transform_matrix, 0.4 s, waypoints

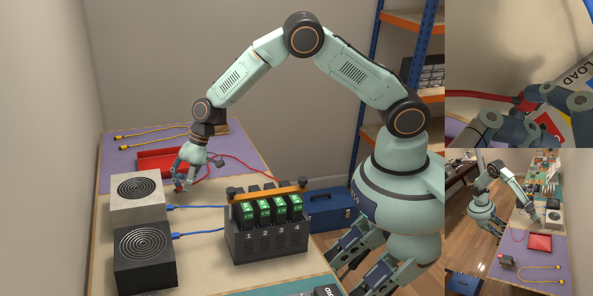R 601 -116 46, 37 18 -91, 82 40 41, 25, tips 0 29 102, 15 6 143, -15 6 144. Base. Camera 688 898 757, -18 -85 -49, -98 22 -2
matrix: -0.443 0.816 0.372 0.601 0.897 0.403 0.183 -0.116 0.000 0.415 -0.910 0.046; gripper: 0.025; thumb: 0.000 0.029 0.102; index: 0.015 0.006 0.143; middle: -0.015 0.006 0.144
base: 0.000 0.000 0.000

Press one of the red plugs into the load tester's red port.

matrix: -0.051 0.908 0.415 0.611 0.999 0.046 0.022 -0.121 0.001 0.416 -0.910 0.055; gripper: 0.010; index: 0.003 0.005 0.138; middle: -0.004 0.004 0.139
